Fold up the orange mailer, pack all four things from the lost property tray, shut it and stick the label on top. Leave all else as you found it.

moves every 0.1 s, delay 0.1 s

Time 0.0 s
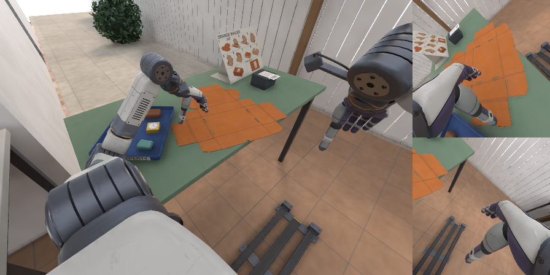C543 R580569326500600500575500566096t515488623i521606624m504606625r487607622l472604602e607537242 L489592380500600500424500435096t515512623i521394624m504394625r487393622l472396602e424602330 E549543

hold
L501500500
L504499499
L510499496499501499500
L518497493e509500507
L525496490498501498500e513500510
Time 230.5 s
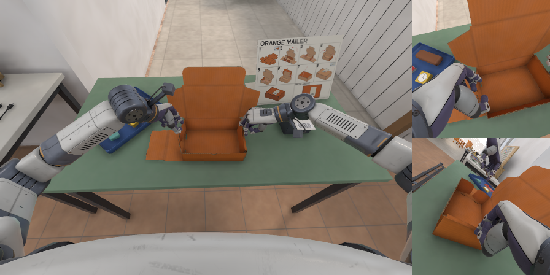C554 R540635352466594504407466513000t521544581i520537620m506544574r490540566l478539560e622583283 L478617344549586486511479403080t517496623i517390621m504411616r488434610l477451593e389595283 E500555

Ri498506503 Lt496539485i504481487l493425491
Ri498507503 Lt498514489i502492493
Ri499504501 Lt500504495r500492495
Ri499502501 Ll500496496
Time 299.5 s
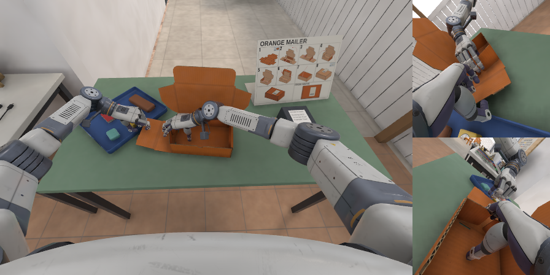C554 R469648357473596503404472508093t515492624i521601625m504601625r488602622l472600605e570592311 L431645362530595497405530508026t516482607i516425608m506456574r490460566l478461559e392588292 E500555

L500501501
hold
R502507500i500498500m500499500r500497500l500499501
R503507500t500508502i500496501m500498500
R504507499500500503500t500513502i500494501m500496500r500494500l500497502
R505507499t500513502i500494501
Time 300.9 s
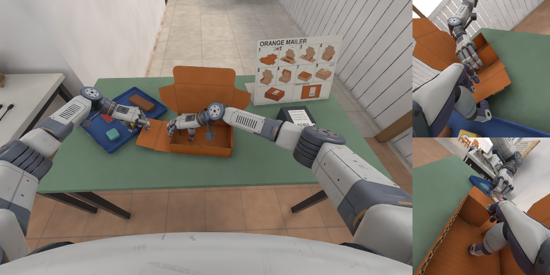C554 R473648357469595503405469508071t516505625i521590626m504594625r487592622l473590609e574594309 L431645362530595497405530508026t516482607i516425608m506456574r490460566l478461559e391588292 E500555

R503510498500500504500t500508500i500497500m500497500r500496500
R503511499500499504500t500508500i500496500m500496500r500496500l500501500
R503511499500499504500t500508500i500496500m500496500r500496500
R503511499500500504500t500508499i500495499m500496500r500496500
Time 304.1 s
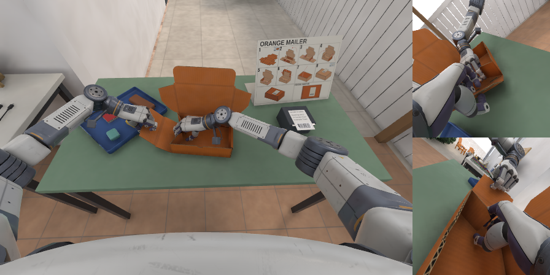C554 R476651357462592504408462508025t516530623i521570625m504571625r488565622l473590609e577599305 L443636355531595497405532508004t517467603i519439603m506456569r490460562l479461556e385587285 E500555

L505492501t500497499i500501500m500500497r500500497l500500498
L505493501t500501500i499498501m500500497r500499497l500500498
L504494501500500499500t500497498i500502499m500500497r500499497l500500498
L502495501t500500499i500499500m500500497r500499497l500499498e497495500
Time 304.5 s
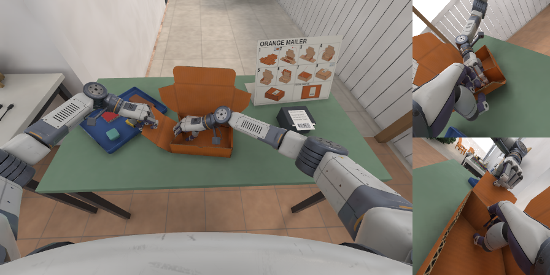C554 R476651357462592504408462508025t516530623i521570625m504571625r488565622l473590609e577599305 L445633355533594497406533508004t517467604i519439603m506456566r490459558l479460553e385587286 E500555

L501496501500500500500t500497498i500502499m500500497l500499498
L501496501t500500499i499498501m500500497r499499498
L501497501500500501500t500498499i500501500m500499498l500499499
L501498501t500498499i500502500r500498500
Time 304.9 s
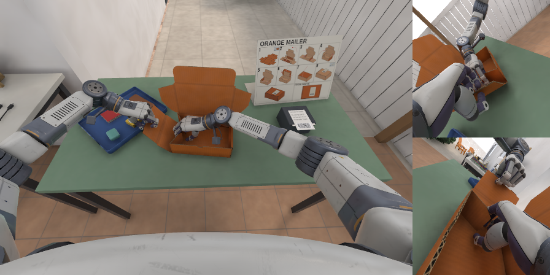C554 R476650357462592504408462508025t516530623i521570625m504571625r488565622l473590609e577599305 L446631355533594497406533508004t517466603i519439604m506456562r490459556l478459551e384585286 E500555

Lt502489496i502513496m500499500r500498500l500499500
L504498501500500503500t502486495i502513497
L513493500500500510500t502487496i502510498
L518490500501500514500t502487495i502509497
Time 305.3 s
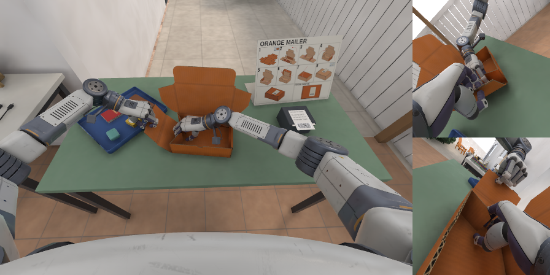C554 R476650357462592504408462508025t516530623i521570625m504571625r488565622l473590609e577599305 L448630355528596497404528508000t518461604i521446604m506455562r490457556l478458551e384583287 E500555

L514493500501500510500t502487493i501511495
Lt501486492i500513493
Lt502485491i503514492
Lt502484490
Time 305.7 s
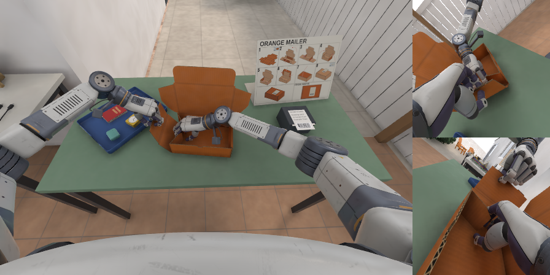C554 R476650357462592504408462508025t516530623i521570625m504571625r488565622l473590609e577599305 L451627355519598498402519508000t518461605i519446606m506455562r490457556l478458551e384581288 E500555

hold
R500507499499500499500
R498500499499500493500t499491502i500502501m500502501r500503500l499500500
R497491500498499487500t499488502i500504501m500504501r500508500l499495501e498471519
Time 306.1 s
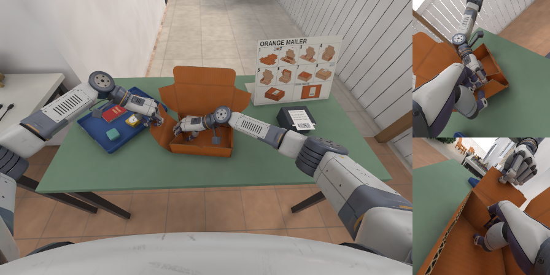C554 R476650356465593504407464508026t515530623i521571625m504571625r488566622l472590609e577597306 L451627354520598498402520508000t518461605i519446606m506455562r490457556l478458551e384581288 E500555

R497481501498499485500t500484501i500509500m500509500r500511500l500492501e496461524
R499473501498500486500t500493501i500504500m500504500l500492500
R502468499499500487500t500493500i500506500m500506500r500509500l500500499
R506465499499500489500t500498500i500502500m500502500r500504500l500500499
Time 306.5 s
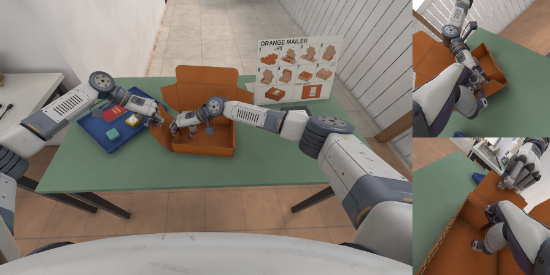C554 R476643356481598501402481508047t515516625i521578626m504578625r488577622l472581610e576586312 L451628354520598498402520508000t518460605i519446606m506455562r490457556l478458551e384581287 E500555

R517467499499501490500
R530472500499504492500t500501500i500498500m500499500r500499500l500498500
R545487502499509493500e535478496
R553500505499513495500t500501500i500499500r500498500l500498500e540485490
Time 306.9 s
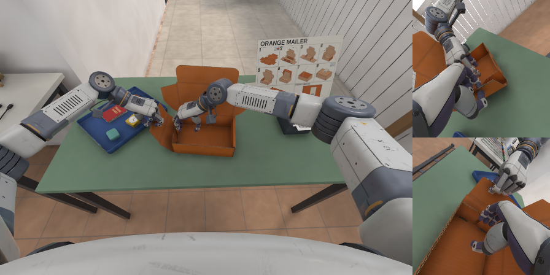C554 R487631356495600501401495513049t515515624i521579626m504579626r488580622l472582609e584572315 L451628354520598498402520508000t518460605i519446606m506455562r490457556l478458551e385581287 E500555

R557511507499516496500i500499500m500499500l500499500e541490486
R553515507499516497500m500499500
R537523505499511497500
R519532502499505498500 Li503514490
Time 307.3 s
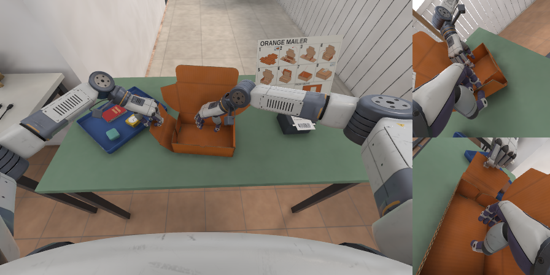C554 R506637359499600501405499532048t515515624i521578626m504578626r488578622l472581609e597570310 L451627354520598498402520508000t518460605i519446606m506455562r490457556l478458551e384581288 E500555

R505537500
R501536500
R499529500
R500523500
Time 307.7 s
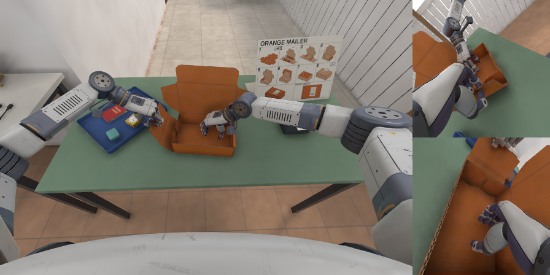C554 R508649359500600500406500533048t515515624i521578626m504578626r488578622l472581609e596576309 L451628354520598498402520508000t518460605i519446606m506455562r490457556l478458551e384581287 E500555

R500519500
R502519500
R502520500t500502500i500501500
Ri500502500
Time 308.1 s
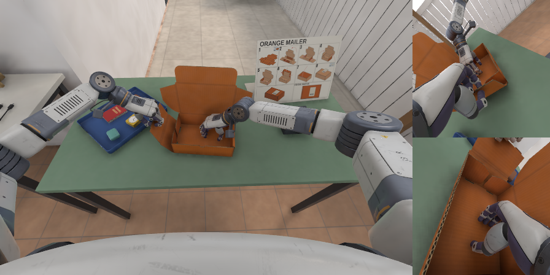C554 R507652360500600501406499533048t515513624i521576625m504577625r488578622l472581609e594579310 L451628355520598498402520508000t518460605i519446607m506455562r490457556l478458551e385582289 E500555

hold
R504520499t500504500
Rt500505501i499504501
Rt500506501m499502501 L507498501500500505500t502485490i503515489
L520494501501499512500
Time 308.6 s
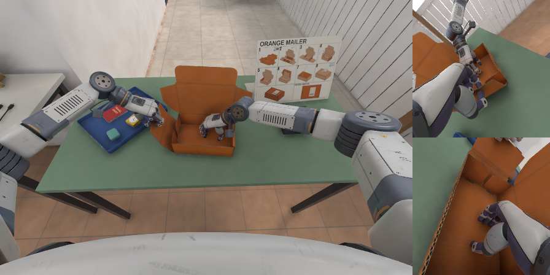C554 R507652360500600500406500533048t515513624i521576625m504577625r488578622l472581609e594579310 L451627355518598498402518508000t518460605i519446607m506455562r490457556l478458551e385581289 E500555

Rt500506500i499505500 L531492500501499519500
R504520499500501500500t500507500 L535493500501499521500
Rm500502501 L536497500501500520500
Rt500507500i499505501 L536500500501500517500e524489526
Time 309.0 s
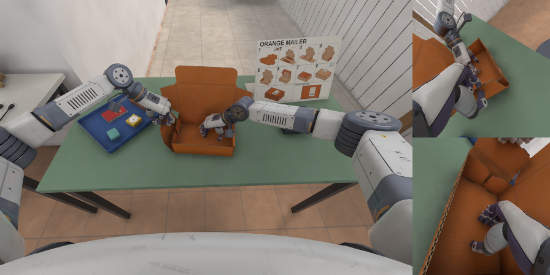C554 R507652360500600501406500534049t515514624i521578625m504578625r488578622l472581609e594579310 L462624354494600500400494507000t518460605i519446606m506455562r490457556l478458551e390577298 E500555

Rt500507500m499502501 L522502501e515492516
Rt500508500 L495503503499500498500
Ri500504501 L473505504498500488500
L465508505498500483500
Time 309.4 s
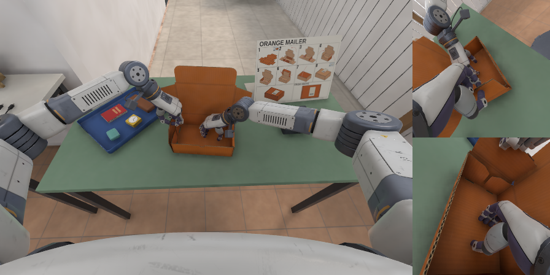C554 R507652360500600501406500534048t515515625i521579626m504579625r488578622l472581609e594579310 L463624354492600500401492507000t518460605i519446606m506455562r490457556l478458551e391576299 E500555

L468510505498501481500
Ri500503500m500501500 L472512505498500481500
L473514505498500481500
Rt500508499 L473516505498500481500t502485492
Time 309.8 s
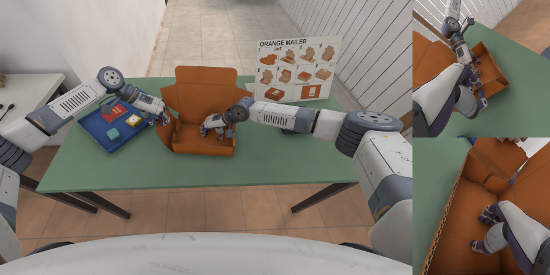C554 R507652360500600501406500534049t515515625i521579625m504579625r488578622l472581609e594579310 L453626355516599499402517507000t518460605i519446606m506455562r490457556l478458551e385581290 E500555

L479515504499500485500t501492496i501508495
Rm500500501 L488510503499500491500t500500499i500501500
Rt500509500 L496506503t500502500i500498500
Rm501500501 Lt500504500i500496500
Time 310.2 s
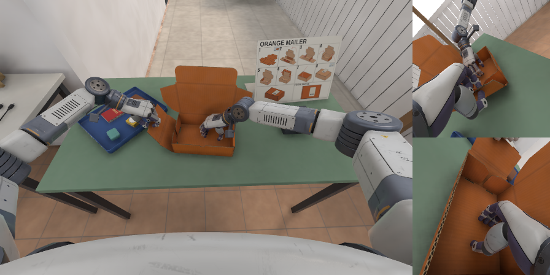C554 R507652360500600501406500534049t515514624i521578625m504579625r488578622l472581609e594579310 L449629355530595498405530507000t517462606i519446606m506455562r490457556l478458551e384585287 E500555

Rt500510500 Lt500509500i499488500m500501503r500501502l500501501
Lt500513501i499488501m500502507r500504504l501503503
Ri499502501 Lt500510502i499492501m500502507r500501505l500501504
Lt500504500i499497501m500501507r500501503l500501503
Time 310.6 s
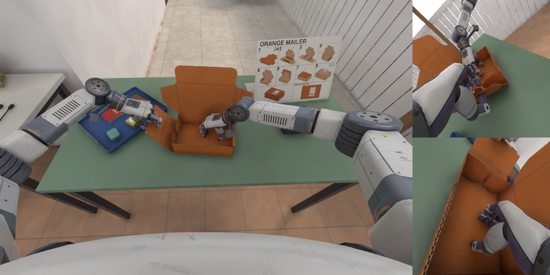C554 R507652360500600501406500534049t516515625i521579625m504579625r488578622l472581609e594579310 L449630355530595498405530507014t517475607i518433607m506457568r490459560l478460554e384585287 E500555

Rt499510499m500499500 L497496504t500502500i499497501m500500505r500500502l500499504
Ri499502500 L492487504499500499500i499497500r500500502l501501504
Rt499511499 L488480504499499498500t499505501i499495500m500499502r500500502e491488496
Rm500499500 L485479504499498498500t499504500r500500502l501501502
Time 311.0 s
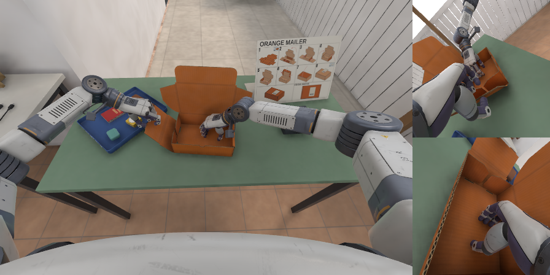C554 R507652360500600501406500534048t515515624i521579625m504578625r488578622l472581609e594579310 L446625355531595497405531507020t517478607i517429608m506457573r490459563l478461558e383583287 E500555

Ri500501500 L483484505500495499500t499505499i500495500r500500502
L480490505500491500500i500497500r500500502
L478494505499488500500t499504500i499496500r500500502
Rt499511499i500500501 L478495504499488501500
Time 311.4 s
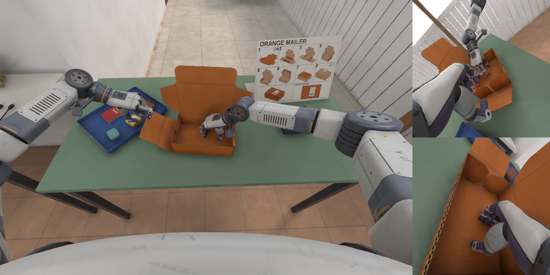C554 R507652360500600501406500534049t515515624i521579625m504578625r488578622l472581609e594579310 L439619356532595501405532497027t516483606i516424608m506456574r490460565l479461559e378579282 E500555

L478496505499488501500t499504503i499496503
Rt499512499 L478496505500487501500i499497503
L482497505500490500500
L490500504500495500500
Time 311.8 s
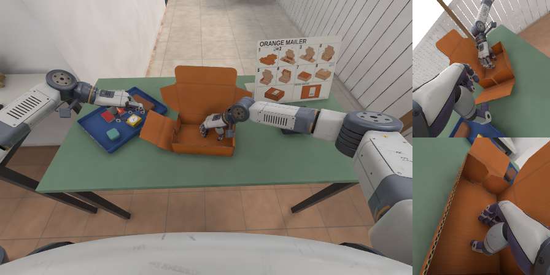C554 R507652360500600501406499534048t515515624i521579626m504577625r488578622l472581609e594579310 L431617356530595506407531482033t515486609i515420611m506456574r490460566l479461559e373576276 E500555

L497502504
Ri500499500
hold
Rt499512499
Rt499513499m500501500
L500503504
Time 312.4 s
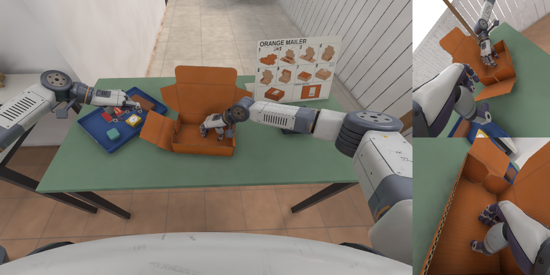C554 R507652360500600501406500534048t515515624i521579626m504577625r488578622l472581609e594579310 L430616356530595506407531481033t515486609i515420611m506456574r490460566l479461559e373576275 E500555

L499504506
Ri500498500
hold
Rm499501500 L500503504
hold
Ri500497500
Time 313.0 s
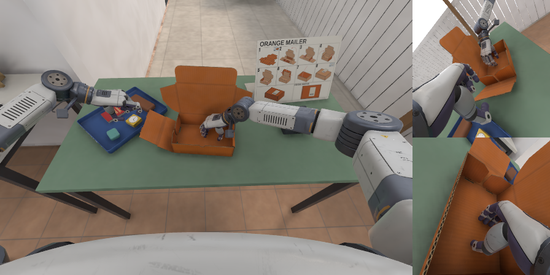C554 R507652360500600501406500534048t515515624i521579625m503578625r488578622l472581609e594579310 L430617357530595506407531481033t515486609i515420611m506456574r490459566l479461559e373576276 E500555

Rt499514499 Lt500501501i500499501
Lt501504506i501494507m499500509
Rt499514498 Lt502511512i502485513m498491530
Rm501500500 Lt500519512i504479511m499462546
Ri500496500 Lt500519507i506484505m500447539
Li506492501m502455518
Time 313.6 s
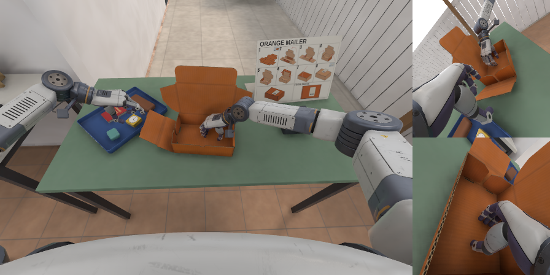C554 R507652360500600501406500534048t515515624i521579625m504578625r488578622l472581609e594579310 L430617357530595506407531481072t516503623i518399624m504433617r490460566l479461559e373576276 E500555

Lt499505500i504498500m502475502
Lt499503499m501487499
hold
Rt498515499i499495500 Lt500498501i501501501m500499500
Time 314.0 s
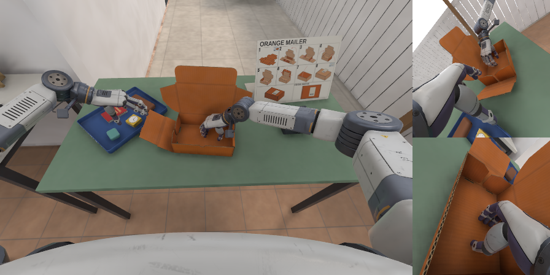C554 R507652360500600501406500534048t515515624i521579625m504578625r488578622l472581609e594579310 L430617357530595506407531481096t515512623i523395624m506396625r490460566l479461559e373576276 E500555

R502518499 L497504503499499500500t500494502i500502501m500503500
R502515499e499502500 L494507503t500490502i500504501m500506500r500500498l500500498
R502513500t499515498i500495500 L491510503500498499500t500496501m500501500r500500501l500500501
R502510500 L490511503500498499500t500490502i500507502m500504501r500500499l500500499
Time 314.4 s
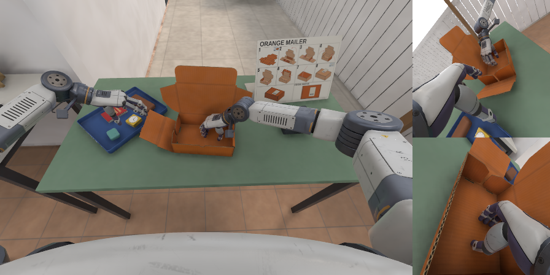C554 R507652360500600501406500534047t514516625i520579625m504578625r488578622l472581609e594578310 L429618357530595506407531480091t515504625i523398625m506399625r490460565l479461558e373577275 E500555

R502509500i500494500 L490510502500498499500t500500499i500504500m500504500r500500501l500500501
Rt500506499 L490509502500498499500t500492501i500504501m500506500r500500499l500500499
Rt501492501 L491509501500498499500t500501499i500500499r500500501l500500501
Rt501488501 L491509501500498499500t500500499i500501499m500504500
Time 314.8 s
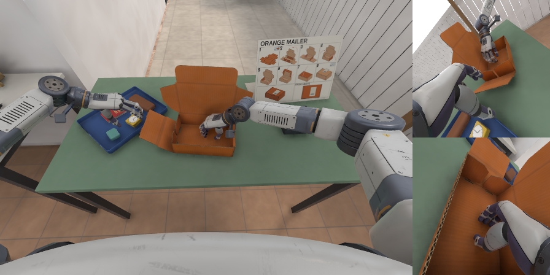C554 R507652359499600501406498534033t514529623i521577625m504578625r488578622l472581609e595578309 L425621356532595507408532477080t515499626i523404627m506404626r490460565l478461559e372577272 E500555

Rt501487501 L491509501500498499500i500502499m500504500
Rt501488501i500497499 L490509501t500499499i500503499m500504499
Rt501489501 L492513500500498499500t500496500i500504500m500505500
Rt501490501 L494519500500496499500t500495500i500505500m500505500e499503495
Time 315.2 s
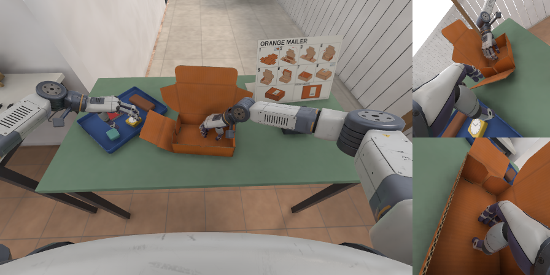C554 R507652359499600501406499534041t515521623i521576625m504578625r488578622l472581609e595578309 L422625356533594508409534475076t515499624i523407625m506409625r490460566l478461560e372578271 E500555

Rt500489501i501500500 L499529500501495497500t500495500i500505500m500505500e501509494
Rt500488502 L504538499502495496500t500496500i500504500m500504500e503514494
Rt500488502i500502501 L515535499502497493500t500496500i500505500
Rt500488502m499499501 L525523500503501491500t500492500m500504500r500500499l501500499
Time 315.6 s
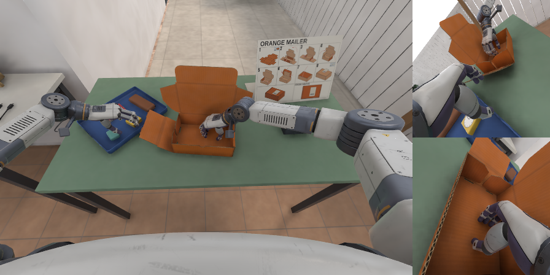C554 R507651360500600501406499534043t515519624i522575625m504578625r488578622l472581609e595578309 L422636356536592512412538471065t515493624i523413625m506415625r490460566l478461560e374583269 E500555

Rt500487501i500502500m499499500 L532504501503504491500t499500500i501500500m500501500r500500501l501500500
Ri500502500 L534490500502506493500t500492500i500504500m500505500r500500499l500500499
R504509498t499488500 L534480501501506494500t500501500i500501500m500499500r500500501l500500501
Rt499488500 L535477501501507495500t500501500i500501500m500499500
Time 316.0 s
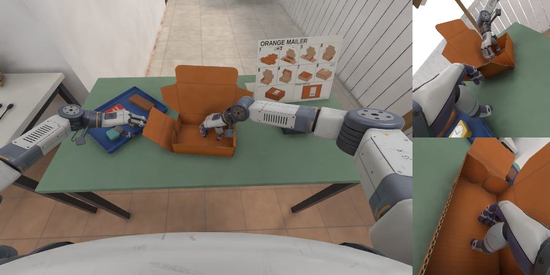C554 R507651360500600501406500534045t516517625i521577625m504577625r488578622l472581609e595577309 L432637356546588513416548475057t515489625i524416625m506418625r490460566l479461559e376587270 E500555

L536481501501508495500t500502500
L537487502501510494500i500501500m500501500e513505517
L538495502501512493500t500497500m500502500r500500499l500500499
L538500503501513493500t500492500i500504500m500504500r500500497l500500498
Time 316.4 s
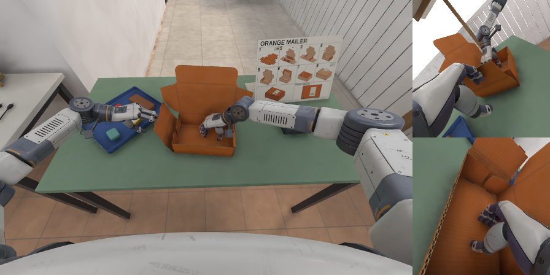C554 R507651360500600501406500534048t515514625i521578625m503577625r488578622l472581609e594577309 L447629356554584508417555487056t515489625i523417625m506418625r490460566l479461560e381590277 E500555

L535506503500513493500t501486499i500507500m500506499l501500497
Rt500501500i500498500 L531509504500513492500t501484497i500509499m500508498r500500497
Rt500508499i500496500m501498500 L528512503500511492500t501488498i500508499m500507499r500500497l501499497
Rt501514498i500493499m501497499 L526512502500508494500t499507501i500499500m500498501r500500502l500500502
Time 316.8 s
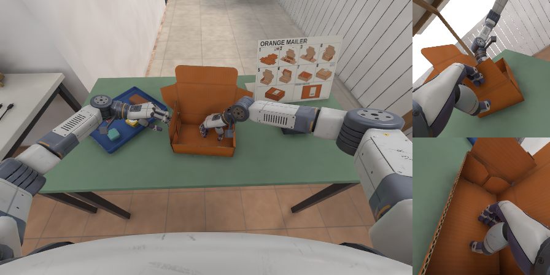C554 R507652360500600501406500534049t515513625i521578625m504577625r488578622l472581609e595578309 L460631357563577499423563501032t516473623i523426625m506427624r490460563l479461557e393596286 E500555

L523512501500504498500r500500502l500500502
Rt500510499i500494499m500499500 L521513502500502504500t499508501m500498501
Rt500504500i500498500m500501501 L517513503500500510500t500504500i501492501m501496501r500500502l500500501e503494508
Rt500502500i500500501 L513511504501500517500i501495501l500500501
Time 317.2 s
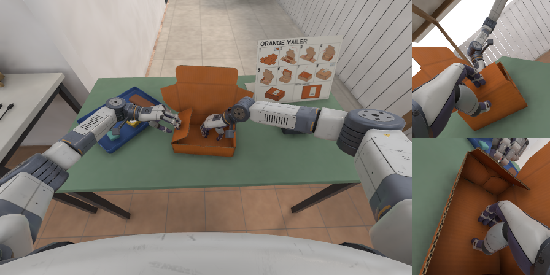C554 R508652360500600501406500534039t515521624i521575625m504575625r488578622l472581609e595578309 L469635357564577495424564506041t515481624i523424625m506426624r490460565l479461559e398597290 E500555

Rt500499500i500501500m500502500 L509510505501500521500i500499500
Ri500501500 L507508505502500522500i500502500m500498501
Rt500498500i500502500 L505506504501499517500
Lm499500501
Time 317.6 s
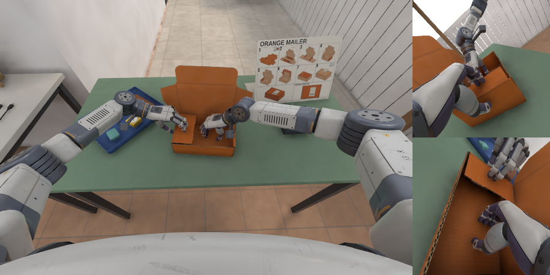C554 R507652359500600501406500534040t515520623i521575625m504576625r488578622l472581609e595578309 L471638358542590496410543507045t515483624i524423625m507422625r490460566l479461559e396592294 E500555

Rt500497501
Ri500502501
Rm500501501 Lm500502500
hold
Ri500503500 L501503501500500503500t500498500i499502500
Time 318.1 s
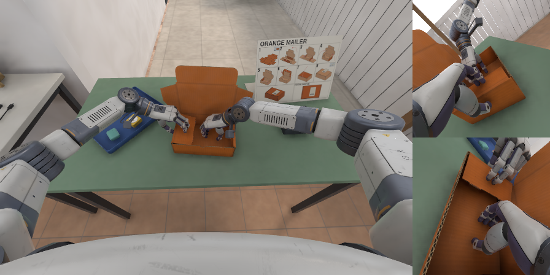C554 R507652360500600501406500534040t515520624i521574625m504577625r488578622l472581609e595578309 L471639358538592497408539506046t515483624i524423625m506421626r490460566l479461559e396591294 E500555

Rt500497500 L503505502501500510500t500493500i499504500m500504499r500500498l500500499
L504507502501500517500t500493499r500500497l500500498
L504508502502500519500t500493499i500504499m500505499l500500497
Rt500497501 L502509502501500518500i500504499m500505499r500499498l500499498
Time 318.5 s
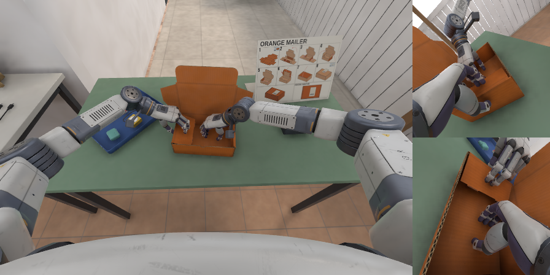C554 R507652360500600501406499534041t515520623i521575625m504576625r488578622l472581609e595578309 L472640359525597498403525506039t515479624i523426625m506424625r490460564l479461558e397587297 E500555

L501510502501500516500
L499510503501500514500m500502500
L498509503501500511500e504491508
L498507503500500508500t500496500i500503500m500502500e503492507
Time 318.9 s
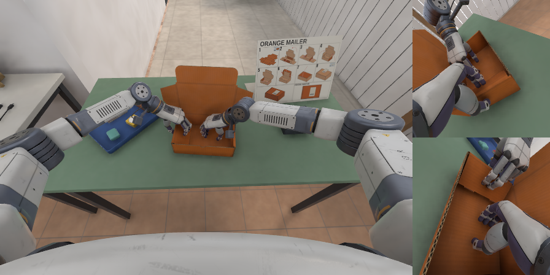C554 R507652360500600501406500534041t515520624i521576625m504576625r488578622l472581609e595578309 L471643359505600500400505507033t515476624i524429625m506427625r491459562l478460556e398584300 E500555

L497504504500500506500
L497503504t500497500m500503500
L496502504500500500500t500497500i499503500
L495501503500500497500i499504500m500503500
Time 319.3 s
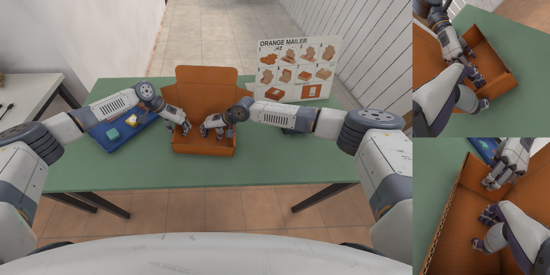C554 R507651360500600501406500534041t515520624i521576625m504577625r488578622l472581609e594578309 L470643360498600500400498507028t516472624i524429625m507429625r490459562l478460556e399582302 E500555

L494500503499500494500t500497500m500504500
L493499503499500492500i500505499
L494499503499499491500t500498499i500506499m499504499
L495498503500499492500t500498499m499505498
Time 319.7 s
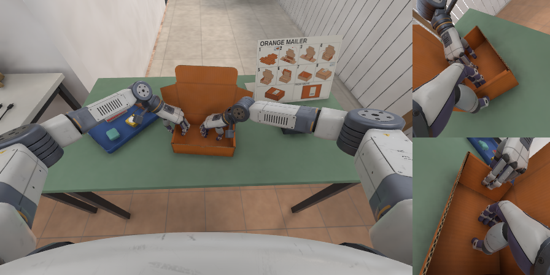C554 R507651359500600501406500534041t515520624i521576625m504577625r488578622l472581609e594578309 L469643360506600499400506507024t516469624i524430625m507429626r491459562l478460556e397584299 E500555

hold
Lt500498500i499505499r499500499
Lt500497500i499506499m500504499l500500499
Lt500496499m500505499r500500498
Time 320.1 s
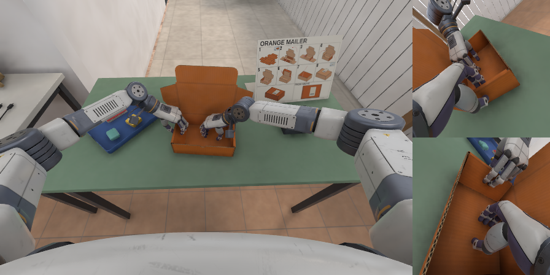C554 R507651359500600501406500534041t515520624i521576625m504577625r488578622l472581609e594578309 L469642360512599499401512507021t516467623i524431625m506431625r490459562l478460556e397585298 E500555

Lt500495499i499507499m500506499l501500499
Lt500494498i499508498m500506498l501500499
Lt500493498i499508498m500507498r500499499l500500499
Lt501492497i499508498m500507498r500499498l500500499
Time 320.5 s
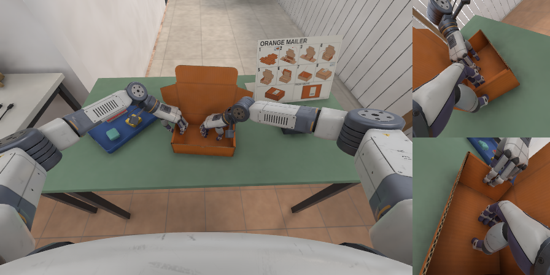C554 R507651359500600501406500534041t515520624i521576625m504576625r488578622l472581609e595578309 L469643360512599499401512507017t516465623i523434625m506434625r490459561l479460555e397585298 E500555

Lt501491497l500499499
Lt501490497i499508498m500506498l500499499
Lt501489497m500507498
L500501501499500502500t501488496i499509498m499508497
L501501501500500504500t501487496i499510498m499509497
